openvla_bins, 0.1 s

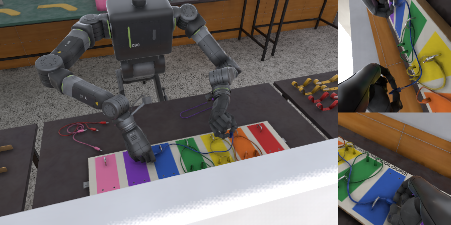R -60 158 930, 32 63 71, 38 60 -70, 0, tips 18 34 106, 19 55 108, 6 44 67, -10 41 59, -21 41 54. L 213 80 887, 56 80 -19, 76 -42 49, 1, tips 19 -34 107, 20 -55 109, 6 -45 63, -10 -43 56, -22 -42 51. Base. Camera 748, -1 -76 -65

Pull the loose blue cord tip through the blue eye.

127 134 122 128 127 127 1 127 129 127 128 127 128 128 128 128 128 128 128 128 128 128 128 128 128 128 128 128 2 128 128 128 128 128 128 128 128 128 128 128 128 128 128 128 128 128 128
